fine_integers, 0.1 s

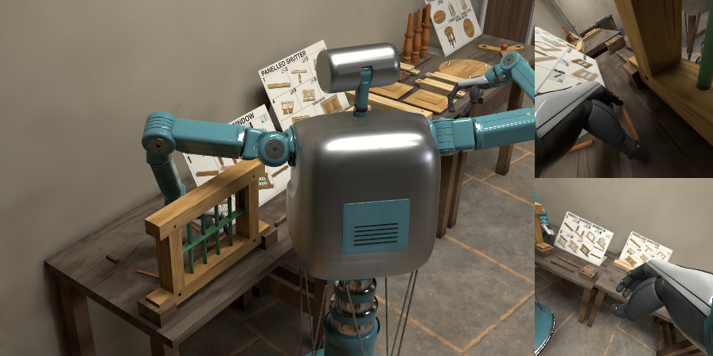R 359 -403 353, -14 33 -93, 77 63 10, 23, tips 15 28 125, 24 66 125, 6 66 125. L 239 392 15, -19 -17 -97, -67 74 0, 67, tips 15 11 123, 16 -100 126, 6 -44 74. Base. Camera -1639 504 1387, 84 -12 -52, -14 -99 0
35896,-40278,35273,-12023,-25829,-3510,2350,1512,2762,12461,2409,6600,12548,649,6623,12504,23936,39189,1547,10422,-27033,1295,6727,1510,1066,12347,1559,-9961,12564,604,-4361,7389,0,0,0

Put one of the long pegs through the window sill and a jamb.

35896,-40280,35273,-12023,-25829,-3510,2354,1523,2741,12464,2408,6606,12546,647,6629,12501,24049,39273,2047,10423,-27032,1296,6790,1519,1128,12309,1554,-10387,12404,607,-4366,7316,-2,-2,2
